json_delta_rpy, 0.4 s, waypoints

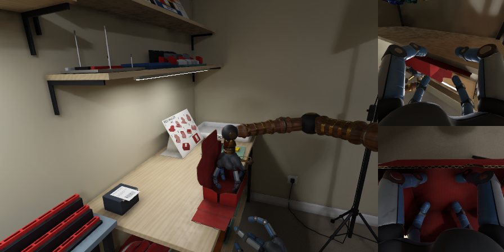R 722 -262 821, 0 0 -100, 55 83 0, 95, tips 0 -57 179, 57 0 178, 0 58 178, -59 1 178. L 539 -54 754, 95 -31 2, 22 64 -74, 96, tips 0 58 179, 58 0 179, 0 -58 179, -58 0 179. Base. Camera 271 629 1439, 60 -75 -29, -79 -61 -4

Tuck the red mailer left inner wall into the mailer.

{"right": {"position": {"x": 0.3, "y": -0.4, "z": -11.8}, "rotation": {"roll": -0.1, "pitch": 0.1, "yaw": 0.0}, "grip": 0.50, "thumb": {"thumb_x": 0.0, "thumb_y": 0.0, "thumb_z": 1.0}, "index": {"index_x": 3.1, "index_y": 1.9, "index_z": 2.5}, "middle": {"middle_x": 0.1, "middle_y": 1.2, "middle_z": 0.5}, "ring": {"ring_x": -8.3, "ring_y": 1.4, "ring_z": 2.5}}, "left": {"position": {"x": 51.4, "y": 7.6, "z": -15.1}, "rotation": {"roll": -4.8, "pitch": -1.2, "yaw": -0.2}, "index": {"index_x": 0.2, "index_y": 0.0, "index_z": 0.1}, "middle": {"middle_x": 0.0, "middle_y": 0.2, "middle_z": 0.0}, "ring": {"ring_x": -0.7, "ring_y": 0.2, "ring_z": 0.2}}}
